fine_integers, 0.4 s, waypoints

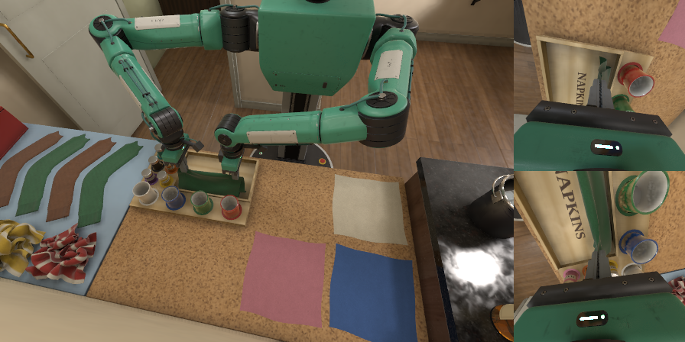R 471 -379 105, 11 0 -99, 99 -1 11, 2. L 471 -192 105, 11 -1 -99, 99 0 11, 2. Base. Camera 872 -23 817, -51 -12 -85, -18 98 -3
47092,-37898,10546,21772,21506,1227,191,47085,-19154,10531,21662,21571,1118,190,0,0,0

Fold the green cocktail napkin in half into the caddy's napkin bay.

44660,-38057,8798,21070,20792,2414,0,44605,-19169,8825,20977,20885,2436,187,6,1,-3
